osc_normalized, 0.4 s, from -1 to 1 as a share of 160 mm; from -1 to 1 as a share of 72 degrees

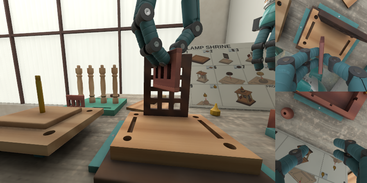R 400 -404 151, 0 0 -100, -22 98 0, 45, tips 0 -32 145, 12 30 146, -12 30 146. L 325 -74 149, 3 3 -100, 15 -99 -3, 1, tips 0 9 145, 12 -9 146, -12 -9 147. Base. Camera 183 -13 116, 98 -14 -14, -14 -99 0

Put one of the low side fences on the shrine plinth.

[0.000, 0.000, 0.000, 0.000, 0.000, 0.000, 0.28, 0.000, 0.000, 0.000, 0.000, 0.000, 0.000, 0.000, 0.000, 0.000, -0.041, -0.332, -0.124, 0.012, 0.012, -0.215, 1.00, 0.000, 0.000, 0.000, 0.000, 0.000, 0.000, 0.000, 0.000, 0.000, 0.000, 0.000, 0.000]
